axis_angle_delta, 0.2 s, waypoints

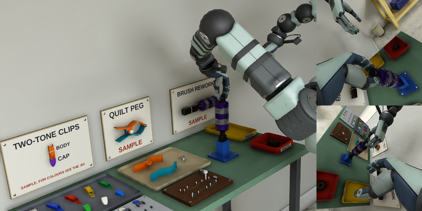R 464 -205 276, 1 0 -100, 51 86 0, 58, tips 12 4 105, 20 74 106, 5 75 106, -8 34 55. L 503 -9 231, 0 -1 -100, -15 99 -1, 22, tips 14 -22 104, 20 -56 105, 5 -56 105, -8 -36 47. Base. Camera -406 1071 641, 72 -62 -29, -67 -74 -8

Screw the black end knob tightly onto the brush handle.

right position: 0.0 0.0 0.0; gripper: 5.8; thumb: 0.0 0.0 0.0; index: 0.0 0.0 0.0; middle: 0.0 0.0 0.0; ring: 0.0 0.0 0.0
left position: 0.0 -0.1 0.2; rotation: 0.06 0.09 -0.99 0.7; gripper: 0.8; thumb: 0.0 -0.2 0.0; index: 0.0 0.1 0.0; middle: 0.0 0.1 0.0; ring: 0.0 0.0 0.0
